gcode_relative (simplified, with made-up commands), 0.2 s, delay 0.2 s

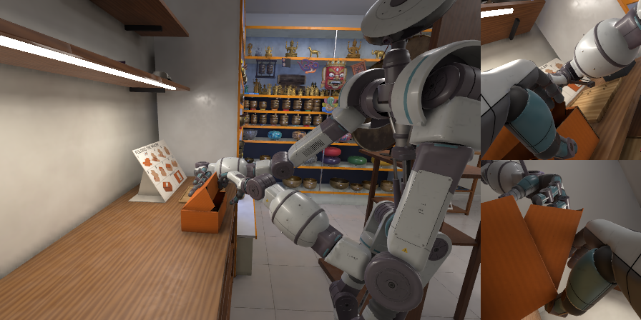R 747 -192 954, 29 86 -42, -49 51 71, 67, tips 22 17 155, 30 104 155, 6 104 155. L 594 -175 945, 42 -46 -78, -49 60 -63, 69, tips 22 -13 153, 30 -103 154, 6 -102 155. Base. Camera 528 796 1316, 1 -98 -22, -100 -2 3

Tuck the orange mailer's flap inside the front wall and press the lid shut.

T1 G91 G1 X-2.0 Y0.0 Z-2.2 A-0.1 B-3.6 C0.2 S65.8
T2 G91 G1 X-4.3 Y0.2 Z-4.3 A0.2 B0.4 C-0.1 S69.1
T2 M100 (middle) -0.9 -0.7 -0.5
